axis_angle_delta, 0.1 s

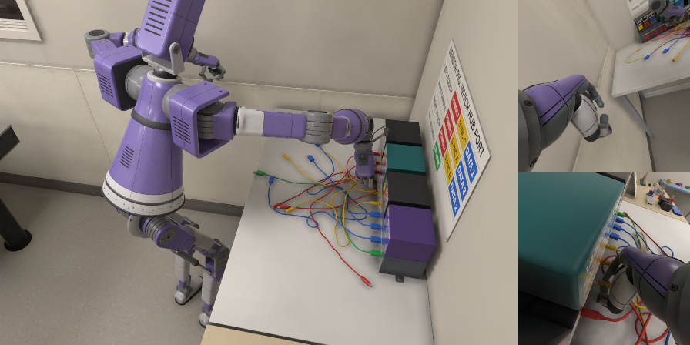R 470 -557 22, 25 -21 -94, -89 -44 -14, 0, tips 18 35 106, 19 54 108, 6 45 63, -10 43 56. L 428 189 188, 14 -12 -98, -77 60 -19, 7, tips 17 -31 106, 18 -63 108, 6 -43 74, -10 -40 66. Base. Camera -531 -922 1041, 53 49 -69, 66 -75 -3

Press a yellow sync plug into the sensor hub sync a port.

right position: 0.1 -0.2 0.0; rotation: -0.67 -0.69 -0.26 0.1; gripper: 0.0; thumb: 0.3 2.4 -1.6; index: 0.5 -2.3 -1.8; middle: 0.0 0.0 0.0; ring: 0.0 0.0 0.0
left position: 0.0 0.0 0.0; thumb: 0.0 0.0 0.0; index: 0.0 0.0 0.0; middle: 0.0 0.0 0.0; ring: 0.0 0.0 0.0
base: 0.0 0.0 0.0
